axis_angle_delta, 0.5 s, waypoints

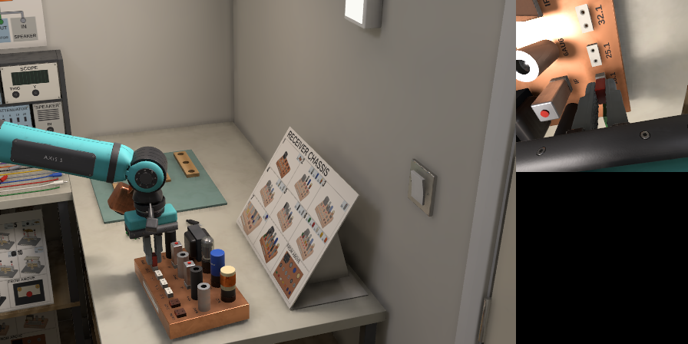R 145 -499 73, 0 0 -100, -49 87 0, 11. Base. Camera -1236 -869 948, 90 8 -42, 9 -100 0

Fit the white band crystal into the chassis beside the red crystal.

position: 0.0 -0.1 0.0; rotation: -0.77 0.63 -0.12 0.1; gripper: 2.6
base: 0.1 0.0 0.0
